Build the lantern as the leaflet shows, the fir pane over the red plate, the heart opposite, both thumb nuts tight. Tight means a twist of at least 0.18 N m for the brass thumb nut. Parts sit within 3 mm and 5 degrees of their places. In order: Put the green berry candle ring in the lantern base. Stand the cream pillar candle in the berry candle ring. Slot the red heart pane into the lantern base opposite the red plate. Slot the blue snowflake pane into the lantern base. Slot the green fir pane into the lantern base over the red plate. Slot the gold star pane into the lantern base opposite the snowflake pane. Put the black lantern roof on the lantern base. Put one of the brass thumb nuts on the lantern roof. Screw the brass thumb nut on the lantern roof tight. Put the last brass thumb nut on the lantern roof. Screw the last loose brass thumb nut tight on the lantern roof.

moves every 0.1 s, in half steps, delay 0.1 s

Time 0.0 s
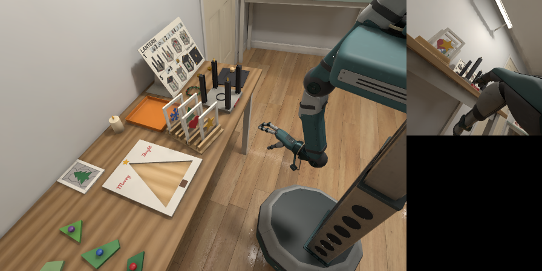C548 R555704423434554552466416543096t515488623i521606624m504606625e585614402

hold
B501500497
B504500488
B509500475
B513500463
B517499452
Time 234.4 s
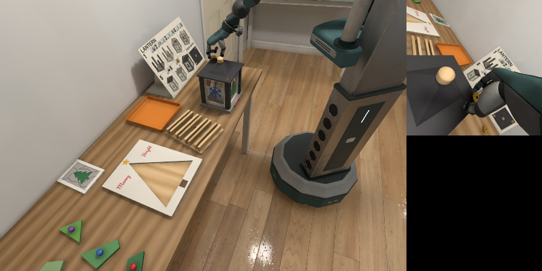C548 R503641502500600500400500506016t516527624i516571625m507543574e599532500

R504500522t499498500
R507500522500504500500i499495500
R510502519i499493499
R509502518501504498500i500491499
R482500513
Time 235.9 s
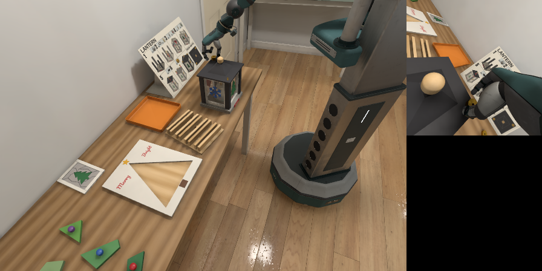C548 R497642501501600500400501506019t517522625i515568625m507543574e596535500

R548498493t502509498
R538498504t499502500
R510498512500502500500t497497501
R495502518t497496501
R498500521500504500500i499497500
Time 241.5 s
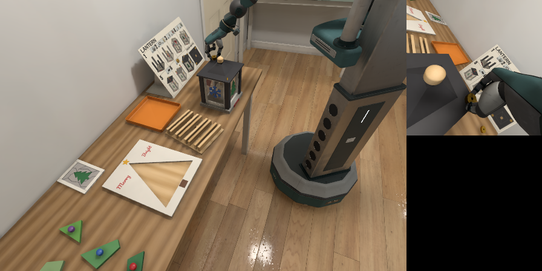C548 R501642505500600500400500508009t511530624i516562625m507545562e598533501

R501500503493510501500t512539481i506467483
R502500505486522502500
R502500505480526503500
R502500505480528503500
R502500505481528506500
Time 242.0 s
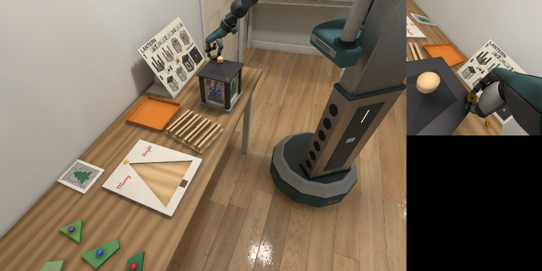C548 R501642505497599488403500525009t511530624i516563625m507545562e598533502

R503500504483524507500
R503500504489516503500t514538481
hold
hold
hold
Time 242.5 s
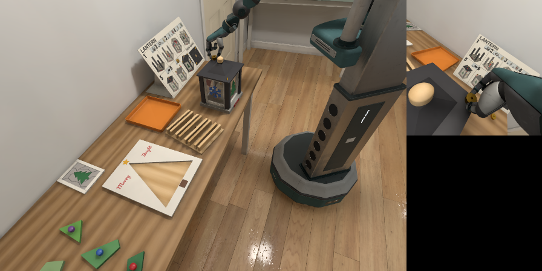C548 R501642505492598480407500536009t512531624i517563625m507545562e599532502

hold
R501500503494510503500
R503500504486518506500
R503500504483522507500
R503500504484522510500
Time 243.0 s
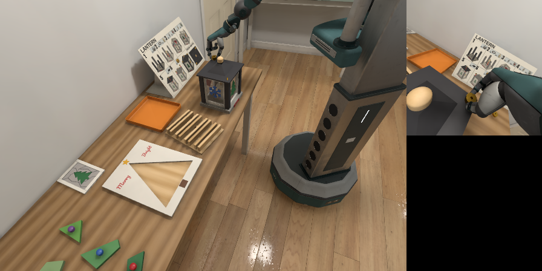C548 R501642505486595473411500546009t512531624i517563625m507545562e599532503

R503500504484522510500t515538481i506466483
R503502504484520510500
R503500504490512506500
hold
hold
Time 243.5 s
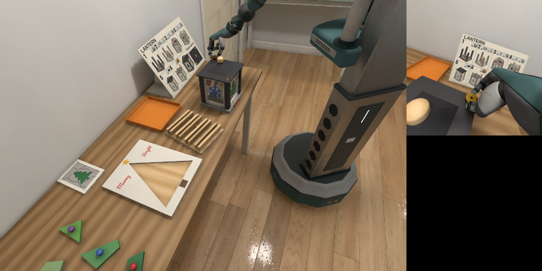C548 R501642505477591466418500557009t513531624i515564625m507545562e600531503

R499500502507492495500
R497498501514484491500t511529488i505474489
R499498502510488494500t503511497i501491497
R499500502504496497500t499499500i500501500
Rt499497500i500503500
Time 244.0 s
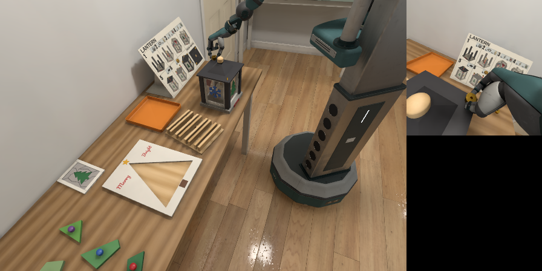C548 R501642505483594471413500550011t513529624i515565625m507545562e599532503

Rt500496499i500505500
Rt501489500i500511500m500499505
Rt502490500i500508500m500498507
Rt502494500i500504500m499499508
Rt501500500m499500506
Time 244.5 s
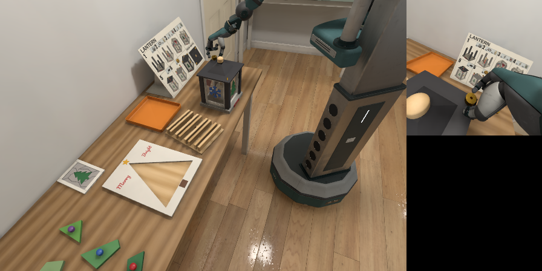C548 R501642505483594471413500550025t515518624i515574625m507543569e599532503

Ri500499500m500500505
hold
Rm500500502
hold
R500496500
R500476500
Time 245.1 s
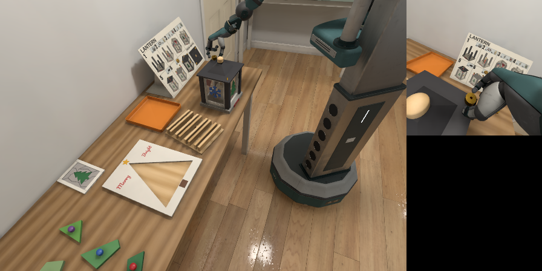C548 R501641505483594471413500550024t515520624i515574625m506543574e599532503

R501454498t500499500i500501500
R503434499
R500426504503498499500
R493452523510492498500
R485492542515488497500
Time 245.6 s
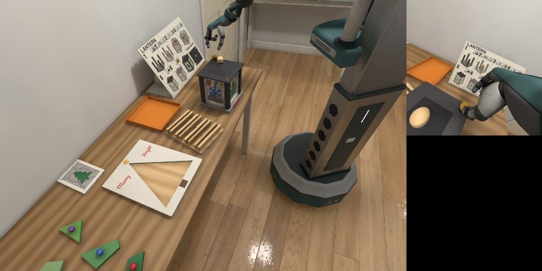C548 R501627507484595474412499548025t515519624i515575625m506543574e606525503

R481536558521484495500
R479564566525482495500
R483576568525480495500
R485578569524482497500
R488578571522482496500
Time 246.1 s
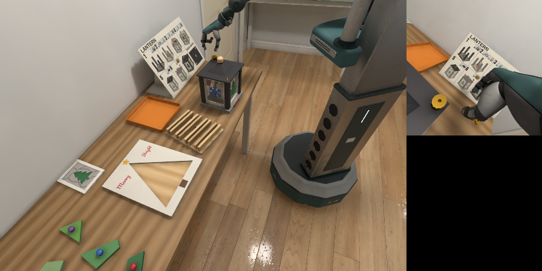C548 R496643525492599492405495532025t515519624i515575625m506544574e596537510

R490578571523482494500
R490578571523480494500
R492576572523480494500
R495576574523482494500
R497574571522482493500
